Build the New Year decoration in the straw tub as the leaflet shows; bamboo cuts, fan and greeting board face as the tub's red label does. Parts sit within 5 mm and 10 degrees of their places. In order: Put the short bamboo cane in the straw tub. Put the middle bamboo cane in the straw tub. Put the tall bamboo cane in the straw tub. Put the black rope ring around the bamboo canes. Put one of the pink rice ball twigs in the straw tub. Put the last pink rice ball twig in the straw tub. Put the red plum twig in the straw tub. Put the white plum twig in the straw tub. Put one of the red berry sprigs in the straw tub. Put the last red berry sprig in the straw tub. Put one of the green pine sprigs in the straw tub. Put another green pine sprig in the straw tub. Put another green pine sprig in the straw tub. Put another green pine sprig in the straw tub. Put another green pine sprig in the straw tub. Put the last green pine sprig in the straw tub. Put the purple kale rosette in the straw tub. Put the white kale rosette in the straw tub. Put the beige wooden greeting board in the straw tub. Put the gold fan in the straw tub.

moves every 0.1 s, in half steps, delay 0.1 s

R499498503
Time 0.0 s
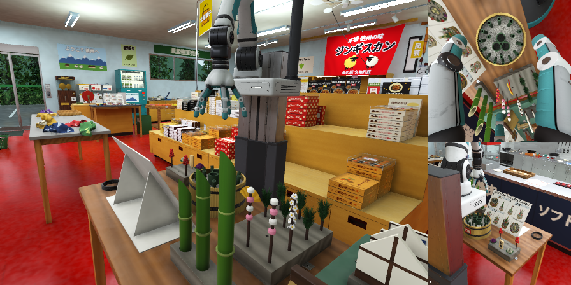C513 R506520460500600500572500430158t500410647i585472647m553573647r447573647l415472647e529381524

B500502499
B499508498
B498516496
B497524494
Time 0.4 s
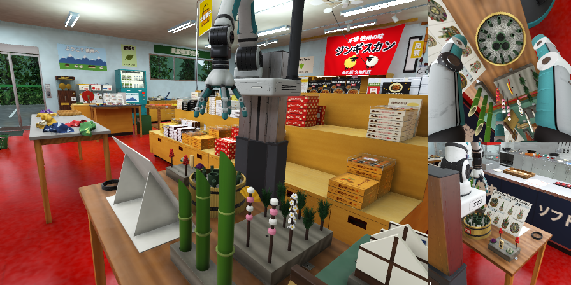C513 R507520459500600500571500430158t500410647i585472647m553573647r447573647l415472647e530381523

B497531492
B496537490
B496543488
B495548487
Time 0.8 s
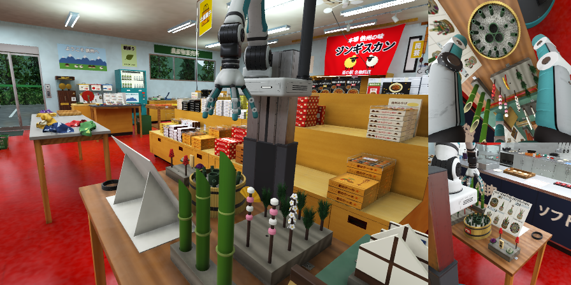C513 R515520452500600500570500428158t500410647i585472647m553573647r447573647l415472647e539381516

B495551486
R503498503 B495554486
B495556485
B495556485
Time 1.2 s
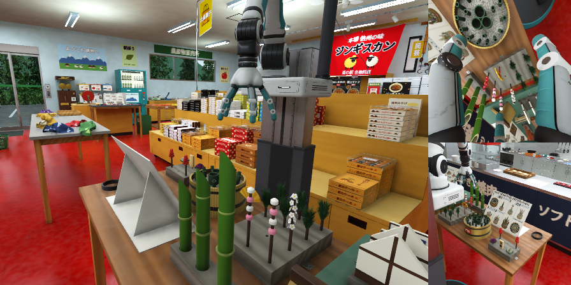C513 R528520439500600500566500425158t500410647i585472647m553573647r447573647l415472647e554381502

B495555485
B495553486
B495550486
B495546487
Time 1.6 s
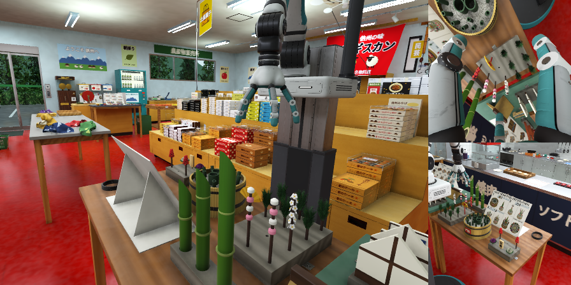C513 R541520424500600500563500422158t500410647i585472647m553573647r447573647l415472647e570381487

B495541489
B496535491
B497529492
B498522494
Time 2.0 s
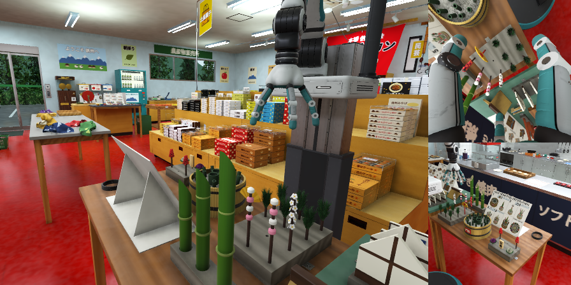C513 R550520414500600500560500420158t500410647i585472647m553573647r447573647l415472647e581381475

B499513497
B499505499
R498498505
hold
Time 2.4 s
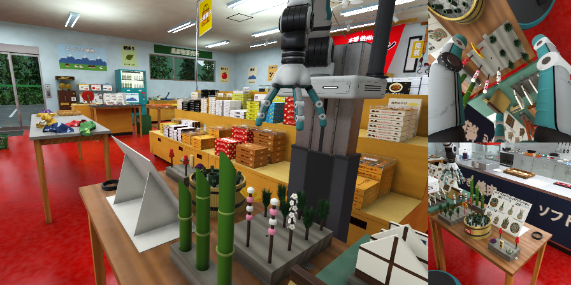C513 R552520411500600500560500420158t500410647i585472647m553573647r447573647l415472647e585381471

hold
hold
R486500489t500503500i497501500m498498500r502498500l503501500
R469502479500502500500t500506500i494502500m496495500r504495500l506502500
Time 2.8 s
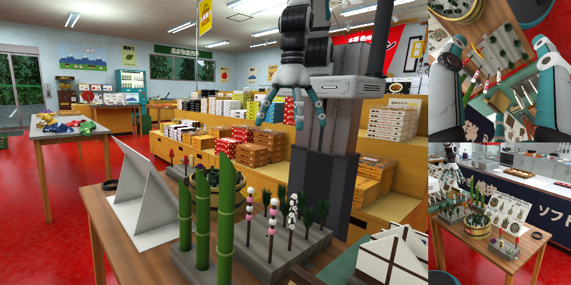C513 R552520411500600500560500420158t500410647i585472647m553573647r447573647l415472647e585381471

R457506473t500509500i491503500m494492500r505492500l509503500
R455506472500502500500t500511500i490503500m494491500r506491500l510503500
R454506475t500509500i490503500m494491500r506491500l510503500
R455506478498502501500t500507500i490503500m494491500r506491500l510503500
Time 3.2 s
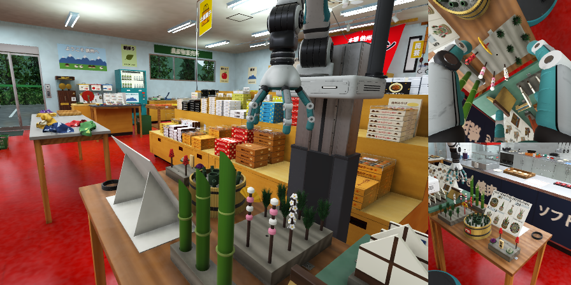C513 R542521405500600501559500419141t500422647i575476647m546563647r454563647l425476647e580385465

R454508481498502501500t500505500i490503500m494491500r506491500l510503500
R451508483500504500500t500505500i490504500m494491500r507491500l510504500
R451508483t500506500i490504500m493491500r507491500l510504500
R451508485t500507500i490504500m493491500r507491500l510504500
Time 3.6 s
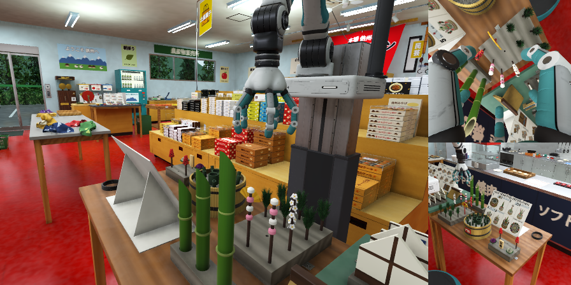C513 R532523400501600501557500418119t500429647i563480647m539553647r461553647l437480647e574390461

R450508487499502503500t500508500i489503500m493491500r507491500l511503500
R450508487t500509500i489503500m493491500r507491500l511503500
R449508488500504500500t500509500i489503500m493491500r507491500l511503500
R449510488t500509500i489504500m493490500r507490500l511504500
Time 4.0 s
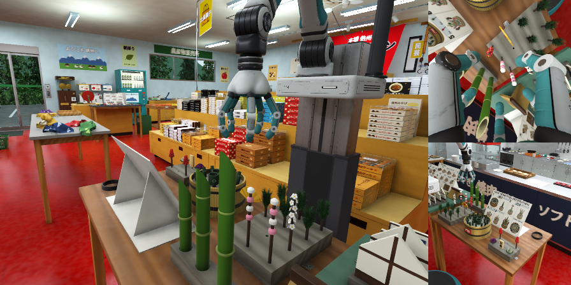C513 R521526396500600501556501417095t500439647i551483647m531543647r469543647l449483647e568395457

R449510488500502500500t500509500i489504500m493490500r507490500l511504500
R449508490t500509500i488504500m493490500r507490500l512504500
R451508489498502501500t500510500i489503500m496495500r504495500l511503500
R451510489498504501500t500511500i494502500m496495500r504495500l506502500
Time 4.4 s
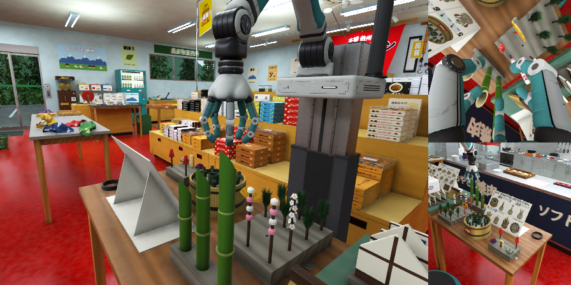C513 R509528393501600501554501416069t500450647i538488647m523532647r477531647l462488647e562402454

R449510490t500512500i496501500l504501500
R449510490t500511500
R451512489499502503500t500506498i490503497m494491497r506491497l510503497
R451516489t500502500i499500500m500499500r500499500l501500500
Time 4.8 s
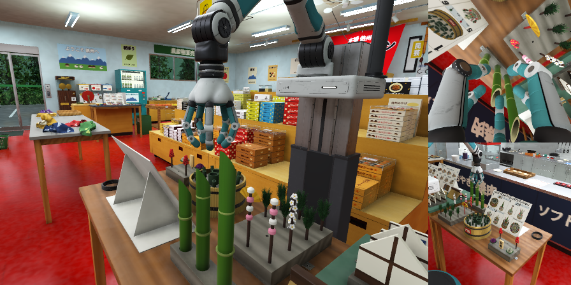C513 R498531390501600501553500415054t500463647i533489647m520528647r480528647l467489647e555410452

R453520488498502501500t500502499i499500499m499499499r501499499l501500499
R457524487t500501501i504499501m502503501r498503501l496499501
R463532486498502501500
R471538489
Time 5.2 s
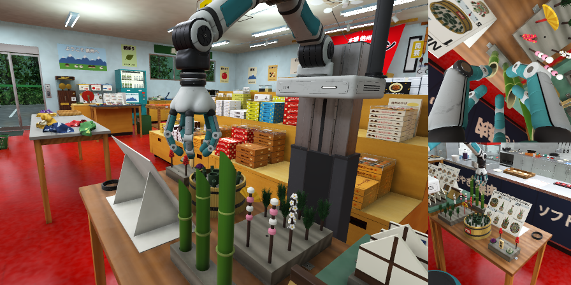C513 R488536386501600500552500414050t500465647i531490646m519526646r481526646l469490646e550420449

R481538493m501501500r499501500
R492532497
R498518501
hold
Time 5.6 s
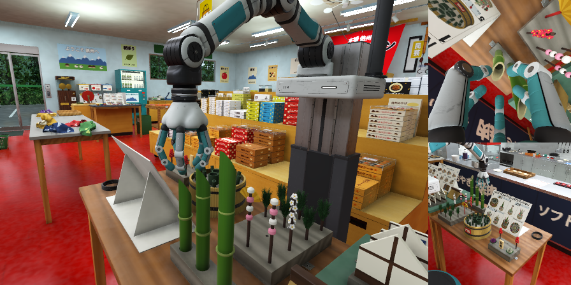C513 R484544384500600500551500414052t500465647i532490647m520527646r480527647l468490647e546430447

hold
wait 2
R502498504
R502496505
hold
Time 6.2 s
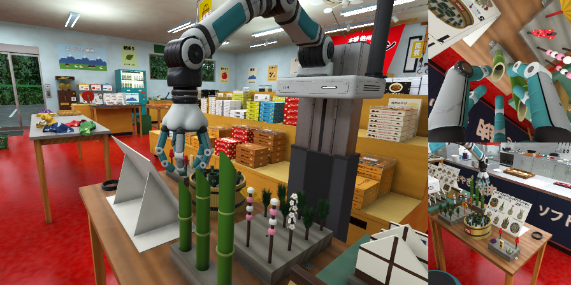C513 R484545384500600500551500414052t500465647i532490647m520527646r480527646l468490647e546430447

hold
hold
R499522503
R496546502
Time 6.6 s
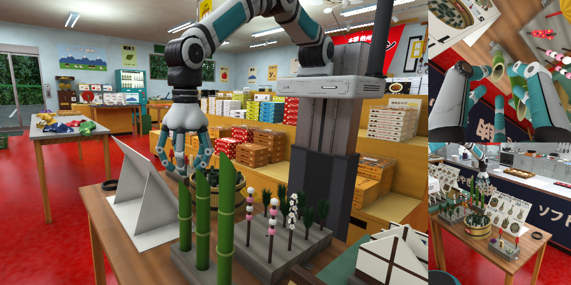C513 R484545384500600500551500414052t500465647i532490647m520527646r480527646l468490647e546430447

R496560502
R499562503
R502564504
R502560504t500503500i498501500m499499500r501499500l502501500
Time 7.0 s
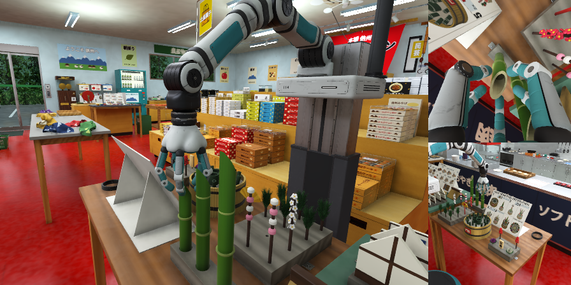C513 R484559384500600500551500414052t500465647i532490647m520527646r480527646l468490647e544439445

R501548502t500506500i495502500m497496500r503496500l505502500
R501536502
R502518504t500506500i495501500m497496500r503496500l505501500
Rt500506500i495501500m497496500r503496500l505501500
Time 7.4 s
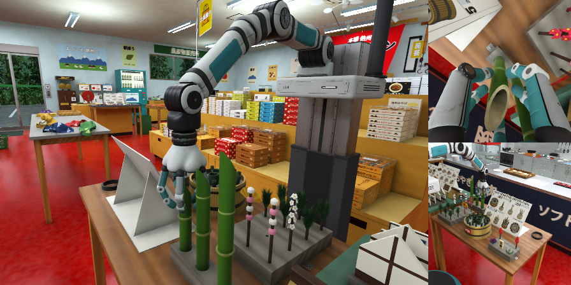C513 R484569384500600500551500414043t500471647i528491647m518524647r482524647l472491647e543448444

Rt500506500i495501500m497496500r503496500l505501500
Rt500506500i495502500m497496500r503496500l505502500
Rt500506500i495502500m497496500r503496500l505502500
Rt500506500i495502500m497496500r503496500l505502500
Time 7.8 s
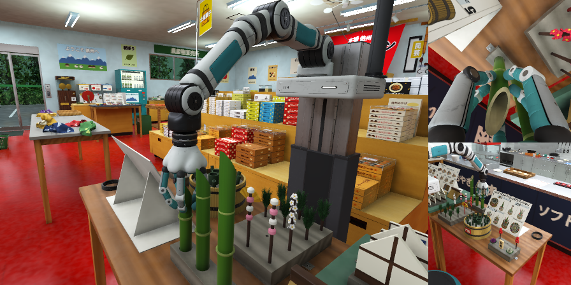C513 R484569384500600500551500414032t500478647i523492647m515520647r485520647l477492647e543448444

Rt500501500i495502500m498498500r503496500l505502500
Rt500506497i493502497m496494497r504494497l507502497
Rt500516491i480506488m487483488r512483488l520506488
R501496502t500525485i469510477m480473478r519473478l531510477
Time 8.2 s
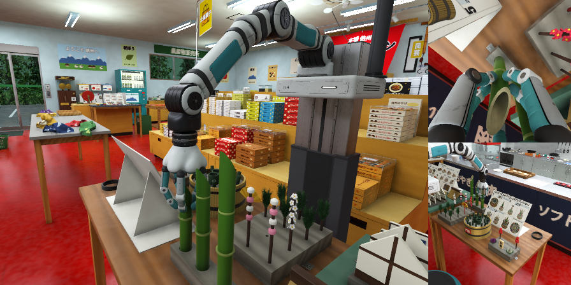C513 R484569384500600500551500414028t500480647i520494647m514519647r487519647l480493648e543448444

R499476503t500527482i466511473m479471474r521471474l534511473
R499454503t500526483i467510474m479471475l533511474
R502440504t500525483i467510475
R502436505r522472475
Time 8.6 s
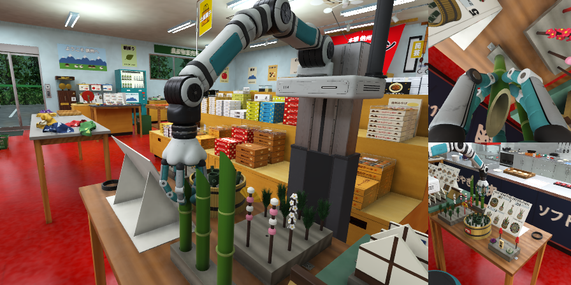C513 R484563384500600500551500414025t500482646i519494646m513518646r487517646l481494646e543444445

R503432512
R504430524
R508436551501498497500
R513444578
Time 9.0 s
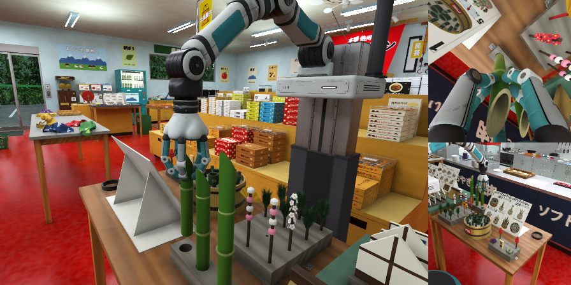C513 R485548388500600500551500414025t500482646i519494646m513518646r487518646l481494646e545431447

R518452593501498497500
R520458598501496497500
R521466600
R521470600502498499500
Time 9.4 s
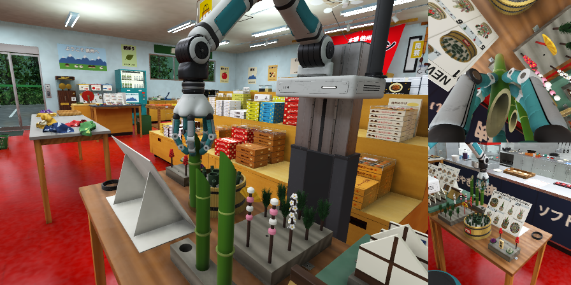C513 R488539408501600500553499415025t500482646i519494646m513518646r487518646l481494646e548413457

R522470602502496499500
R524470603
R524470603501498497500
R524472603499498498500
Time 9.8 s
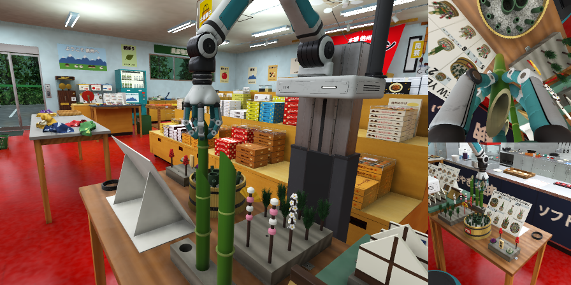C513 R493533430502600500555499416025t500482646i519494646m513518646r487518646l481494646e552399469

R524474601500496500500
R526476602t500524484i468509475r523472474l532512475
R526480602501498502500
R528484601501498502500
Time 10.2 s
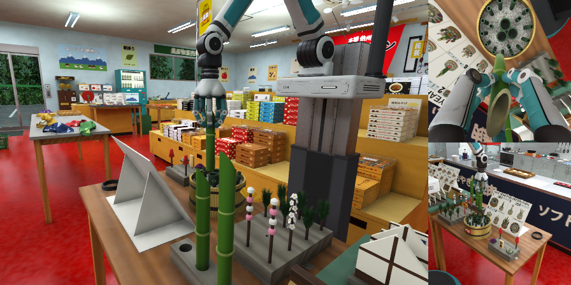C513 R499528452502600500557499418025t500482646i519494646m513518646r487518646l481494646e557389481

R526490598
R525500590501498502500
R520520568
R513534543
